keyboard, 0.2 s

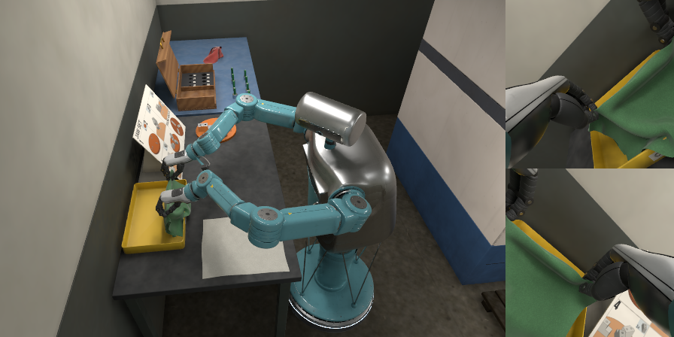R -340 959 1007, -36 93 -4, -93 -36 -10, 0, tips 15 37 124, 20 51 126, 5 49 124. L -319 963 829, -35 94 -4, 93 35 10, 0, tips 17 -45 123, 21 -60 124, 4 -53 125. Base. Camera 1089, -1 67 74, 100 1 0

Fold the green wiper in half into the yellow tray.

R> a24 f23 s3 j1 L> a25 f22 s3 j2
